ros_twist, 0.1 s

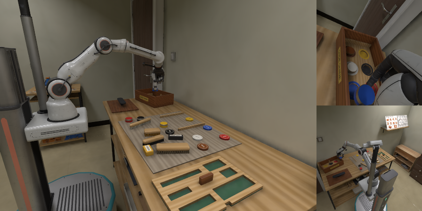R 757 227 176, -1 -1 -100, 39 92 -2, 28, tips 22 33 177, 22 100 178, 9 64 89, -14 60 79, -31 59 72. Base. Camera 204 -1056 440, 40 87 -29, 91 -41 1

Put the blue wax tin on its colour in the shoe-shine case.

twist: {linear: {x: 0.061, y: 0.141, z: -0.172}, angular: {x: -0.03, y: 0.00, z: 0.05}}
gripper: {position: 0.012}
thumb: {thumb_x: 0.000, thumb_y: 0.000, thumb_z: 0.000}
index: {index_x: 0.000, index_y: 0.000, index_z: 0.000}
middle: {middle_x: 0.000, middle_y: 0.000, middle_z: 0.000}
ring: {ring_x: 0.000, ring_y: 0.000, ring_z: 0.000}
little: {little_x: 0.000, little_y: 0.000, little_z: 0.000}
cmd_vel: {linear: {x: 0.000, y: 0.000}, angular: {z: 0.00}}
